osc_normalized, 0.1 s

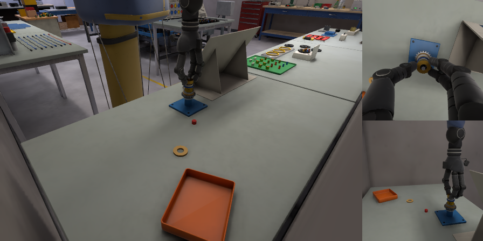R 518 -439 131, -1 0 -100, 28 96 0, 25, tips 0 -24 176, 15 23 178, -15 24 178. Base. Camera 772 -1141 425, -31 77 -55, 93 38 0

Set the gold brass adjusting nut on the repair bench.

[0.003, 0.000, 0.002, 0.011, -0.010, 0.297, 0.86, 0.000, 0.000, 0.000, 0.000, 0.000, 0.000, 0.000, 0.000, 0.000, 0.000, 0.000, 0.000]
